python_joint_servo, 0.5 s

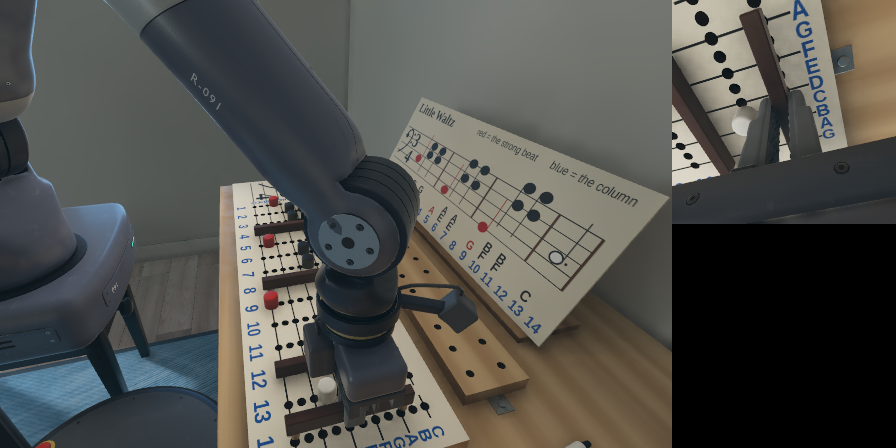R joints 36 50 86 0 44 -35, 440 -276 39, -1 0 -100, -2 -100 0, 11. Torso joints 506. Base. Camera 359 -481 383, 25 83 -50, 96 -28 1
arm.servo_j([0.629, 0.870, 1.505, 0.000, 0.773, -0.610])
arm.gripper.move(0.011)
torso.move(0.506)
base.move(0.000, 0.000, 0.000)

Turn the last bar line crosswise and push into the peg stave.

arm.servo_j([0.629, 0.895, 1.505, -0.002, 0.747, -0.617])
arm.gripper.move(0.000)
